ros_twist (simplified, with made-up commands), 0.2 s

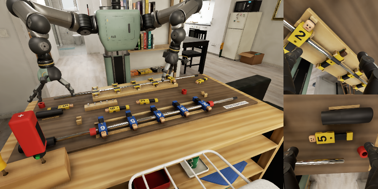R 521 -420 86, 0 0 -100, 0 -100 0, 126, tips 0 -73 145, 23 102 129, 0 72 147, -23 101 131. L 501 181 98, -15 -14 -98, 67 -74 0, 106, tips 0 62 145, 23 -95 136, 0 -62 147, -23 -99 133. Base. Camera 1250 -247 424, -83 29 -47, 34 94 -2

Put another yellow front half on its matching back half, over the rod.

right_twist: {linear: {x: 0.001, y: -0.005, z: -0.002}, angular: {x: 0.00, y: 0.00, z: 0.00}}
right_gripper: {position: 0.126}
right_thumb: {thumb_x: 0.000, thumb_y: 0.000, thumb_z: 0.000}
right_index: {index_x: 0.000, index_y: 0.000, index_z: 0.000}
right_middle: {middle_x: 0.000, middle_y: 0.000, middle_z: 0.000}
right_ring: {ring_x: 0.000, ring_y: 0.000, ring_z: 0.000}
left_twist: {linear: {x: 0.143, y: -0.223, z: -0.002}, angular: {x: 0.16, y: -0.19, z: -1.14}}
left_gripper: {position: 0.126}
left_thumb: {thumb_x: 0.000, thumb_y: 0.028, thumb_z: 0.001}
left_index: {index_x: 0.000, index_y: -0.005, index_z: -0.003}
left_middle: {middle_x: 0.000, middle_y: -0.028, middle_z: 0.001}
left_ring: {ring_x: 0.000, ring_y: 0.003, ring_z: 0.005}
cmd_vel: {linear: {x: 0.000, y: 0.000}, angular: {z: 0.00}}
